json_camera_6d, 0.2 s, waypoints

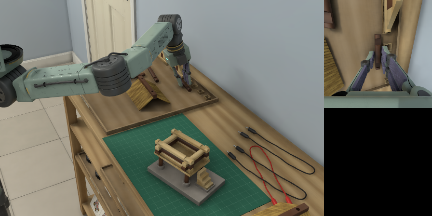R 83 -107 1493, 23 74 63, 89 -42 18, 18. Base. Camera 779, 1 -83 -56
{"arm": {"position": [0.083, -0.107, 1.493], "rotation": [-0.397, -0.518, 0.758, 0.889, -0.423, 0.176], "gripper": 0.018}, "base": [0.000, 0.000, 0.000]}

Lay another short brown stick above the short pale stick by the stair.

{"arm": {"position": [0.083, -0.105, 1.494], "rotation": [-0.397, -0.518, 0.758, 0.889, -0.424, 0.175], "gripper": 0.018}, "base": [0.000, 0.000, 0.000]}
